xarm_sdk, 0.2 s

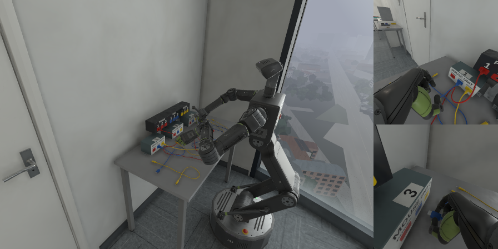R 613 -269 770, 41 0 -91, 0 -100 0, 5, tips 18 32 106, 18 60 108, 7 45 64, -10 42 57, -22 41 52. L 477 265 899, 61 -22 -76, -35 -94 0, 11, tips 18 -28 107, 18 -66 108, 7 -43 74, -10 -40 66, -21 -39 60. Base. Camera -103 1232 1609, 43 -78 -46, -86 -51 5
right.set_servo_cartesian([613.5, -268.5, 770.2, -179.9, -24.2, 0.1])
right.set_gripper_position(46)
right.move_thumb(18.0, 32.4, 106.2)
right.move_index(18.0, 60.4, 108.0)
right.move_middle(6.5, 44.8, 64.3)
right.move_ring(-10.4, 42.0, 57.1)
right.move_little(-21.6, 41.1, 52.1)
left.set_servo_cartesian([477.5, 265.1, 899.1, -179.7, -40.3, -20.4])
left.set_gripper_position(100)
left.move_thumb(17.6, -28.2, 106.6)
left.move_index(17.5, -65.7, 107.7)
left.move_middle(6.7, -43.3, 73.7)
left.move_ring(-9.6, -40.0, 65.7)
left.move_little(-21.3, -38.8, 59.6)
base.move(0.0, 0.0, 0.0)

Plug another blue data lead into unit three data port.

right.set_servo_cartesian([616.6, -268.3, 770.1, -180.0, -24.2, 0.1])
right.set_gripper_position(7)
right.move_thumb(18.1, 34.5, 105.4)
right.move_index(19.2, 56.7, 106.3)
right.move_middle(6.5, 44.9, 64.3)
right.move_ring(-10.6, 41.9, 57.1)
right.move_little(-20.7, 40.2, 52.8)
left.set_servo_cartesian([477.5, 265.2, 899.1, -179.7, -40.2, -20.4])
left.set_gripper_position(101)
left.move_thumb(17.6, -28.0, 106.6)
left.move_index(17.5, -65.2, 107.2)
left.move_middle(6.6, -43.3, 73.8)
left.move_ring(-9.6, -40.2, 65.4)
left.move_little(-20.6, -38.8, 58.9)
base.move(0.0, 0.1, 0.0)
